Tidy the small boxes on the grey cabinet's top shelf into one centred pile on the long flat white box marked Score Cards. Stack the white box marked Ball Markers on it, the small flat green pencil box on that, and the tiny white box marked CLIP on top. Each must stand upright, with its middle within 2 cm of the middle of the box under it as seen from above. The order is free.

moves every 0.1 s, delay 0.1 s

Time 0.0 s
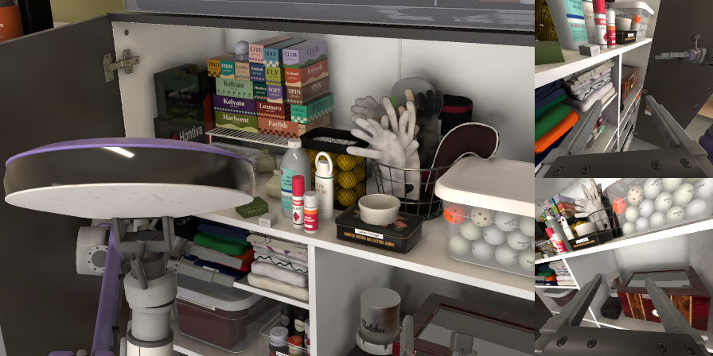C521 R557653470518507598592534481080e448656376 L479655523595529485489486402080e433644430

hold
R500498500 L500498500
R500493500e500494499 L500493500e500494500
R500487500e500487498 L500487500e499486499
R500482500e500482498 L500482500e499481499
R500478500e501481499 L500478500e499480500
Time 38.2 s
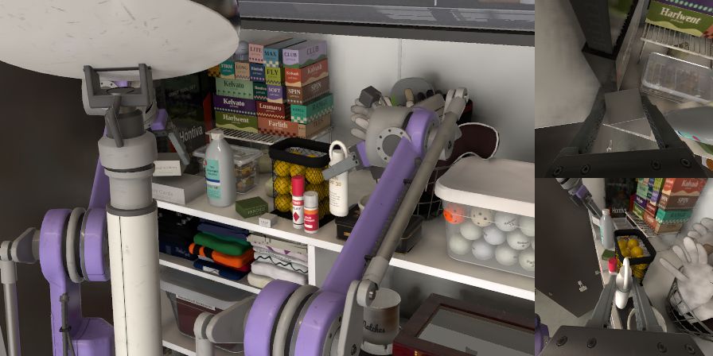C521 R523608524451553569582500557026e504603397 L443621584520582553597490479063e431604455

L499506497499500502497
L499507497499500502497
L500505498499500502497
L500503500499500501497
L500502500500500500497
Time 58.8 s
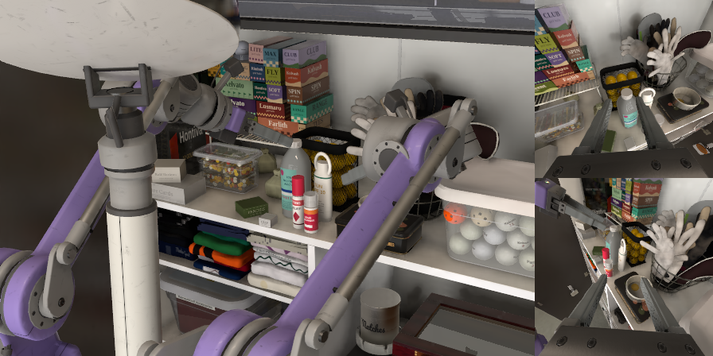C521 R534603508469550581593500536061e492603383 L501598545567551555563500423043e423604424

L463530502498511503500
L461533503498512504500
L464534504498511504500
L476534506498508503500
L489533507499505502500
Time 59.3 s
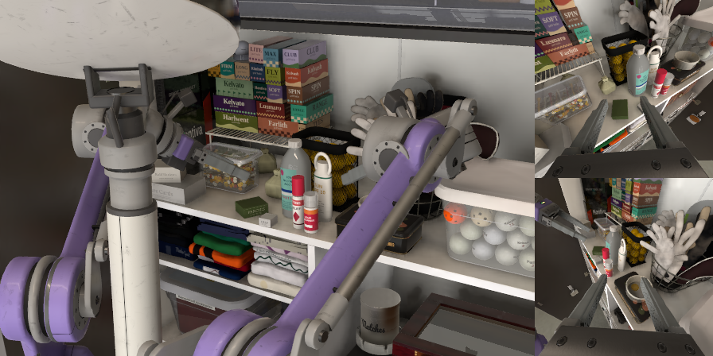C521 R534603508469550581593500536061e492603383 L479615546574556538546500411059e431605423

L497524506
L501514503
L502507502
L501503501
hold
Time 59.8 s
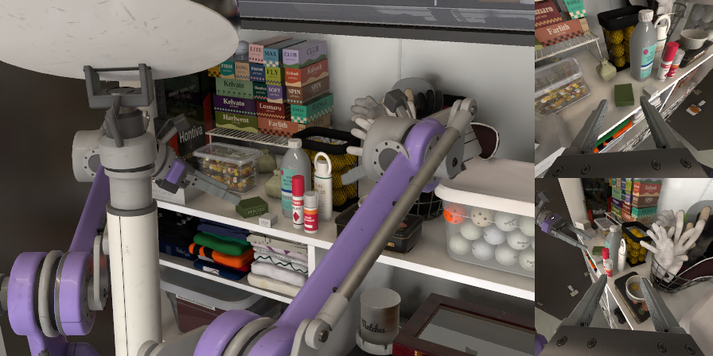C521 R534603508469550581593500536061e492603383 L477626548575557534542500409059e432604424

hold
hold
L503502501
L506506503
L510510506
L515513508500499500500
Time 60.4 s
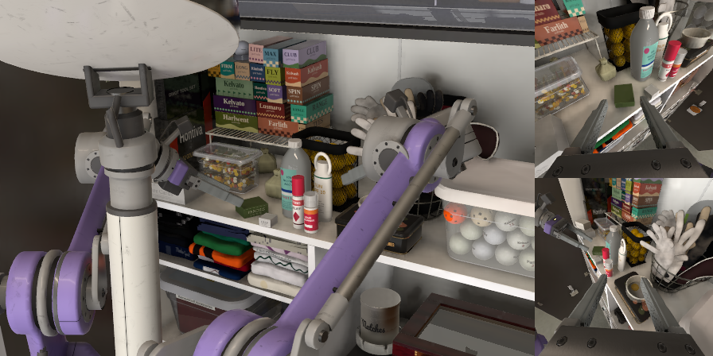C521 R534604508469550581593500536061e492603383 L478628549574557534542500409059e432604425

L517514508
L516513507500499500497
L511510505500500500497
L507506504
L504503502500500500497
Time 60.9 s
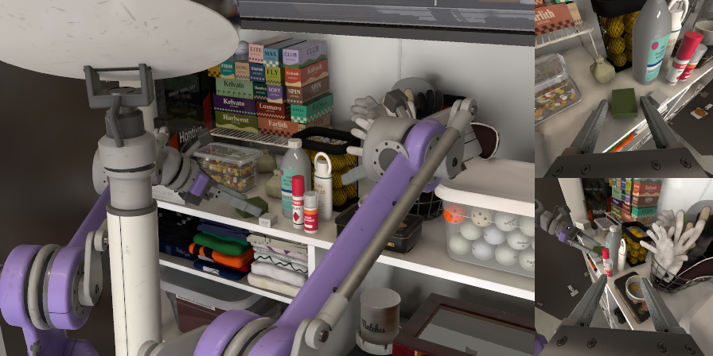C521 R534604508469550581593500536061e492603383 L486635553574558535543500410056e430604428

hold
L500500500500500500497
hold
L499499500500500500497
hold
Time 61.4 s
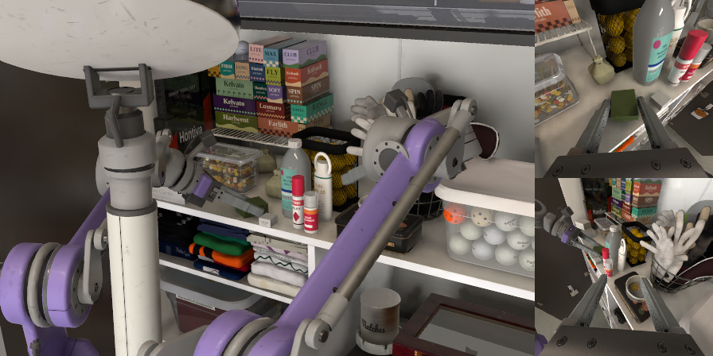C521 R534604508469550581593500536061e492603383 L487635553574558535543500409050e430604428

L500500500500500500497
hold
L500500500500500500497
L500500500
L500500500500500500497
hold
L500500500500500500497
L500500500500500500497
L500500500500500500497
L500500500500500500497
L500500500500500500497
L500500500500500500497
L500499500500500500497
L500495500500500500497
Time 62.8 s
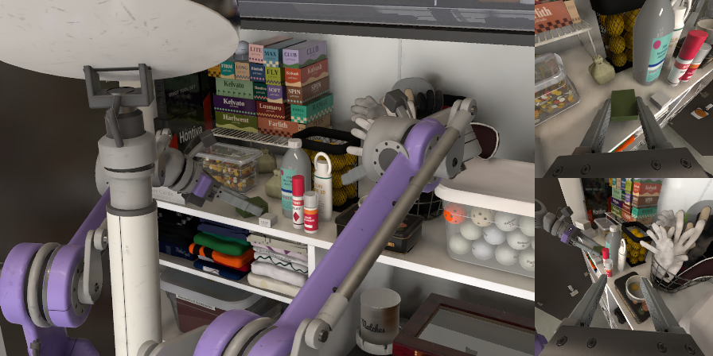C521 R534604508469550581593500536061e492603383 L487635553574558535543500409043e430604428

L498490501500499500497
L494484503500497500497
L491479505500494500497
L486480508500490500497
L481484512500487500497
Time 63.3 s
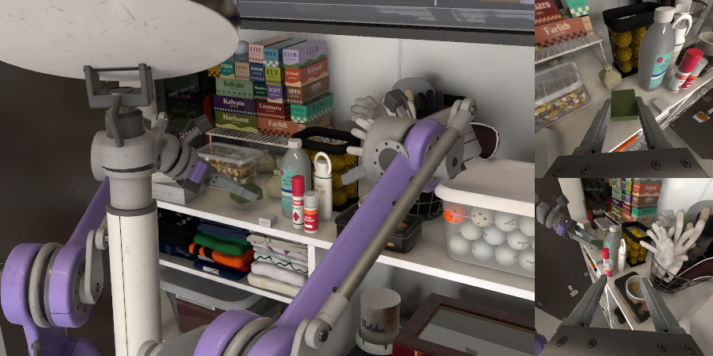C521 R534604508469550581593500536061e492603383 L484627555571558540549500413043e430604428

L477485514500484500497
L476485515500483500497
L476485515501483500497
L475486515501483500497
L473488516500483500497
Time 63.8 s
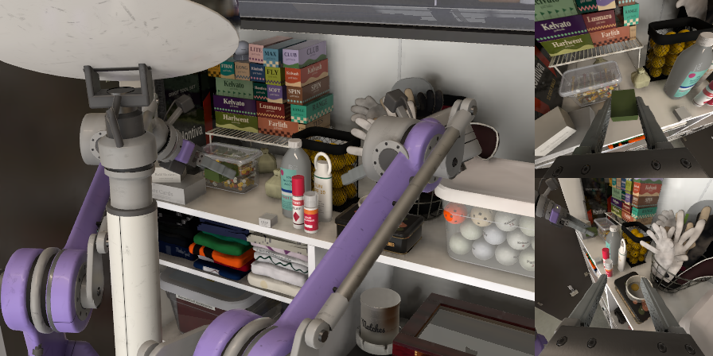C521 R534604508469550581593500536061e492603383 L471619563556558560573500432043e431604426

L472490517500483500497
L472493518500483500497
L471495519500483500497
L469497520501483500497
L469499520501483500497
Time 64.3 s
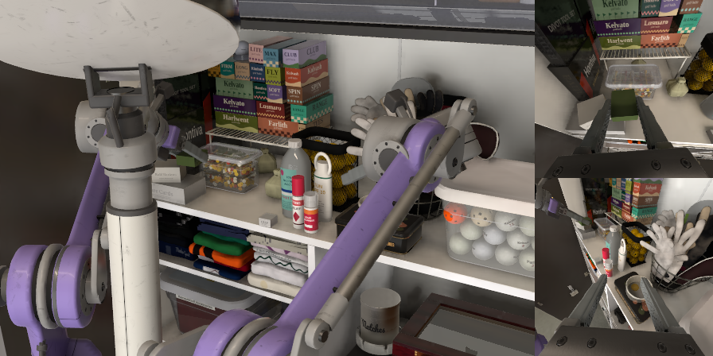C521 R534604508469550581593500536061e492603383 L456614574534558574591500458043e431604428

L472501518500485500497
L477501515500488500497
L485501510500492500500
L491501505500495501500
L496500502
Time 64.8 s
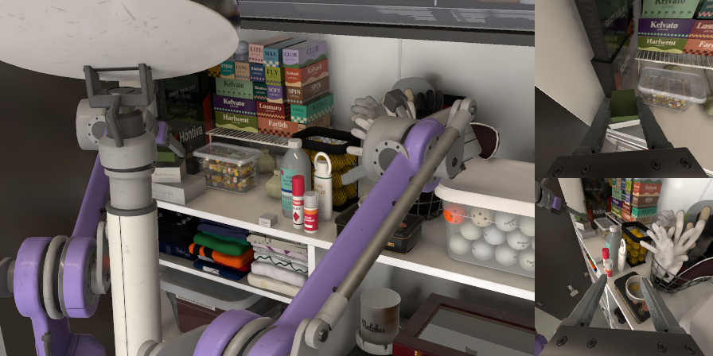C521 R534604508469550581593500536061e492603383 L443615582517558580598500480043e432603432

L499500501
hold
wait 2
L500502499
L500505499500500499500
L500505500
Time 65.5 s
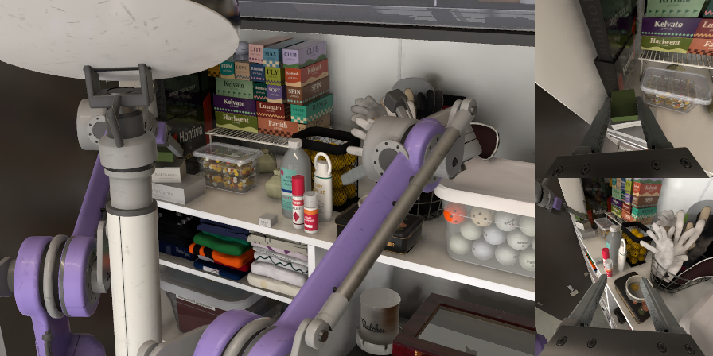C521 R534604508469550581593500536061e492603383 L443615582515558580598501481043e432603432

L500505500
hold
L500501500500500500512
hold
hold
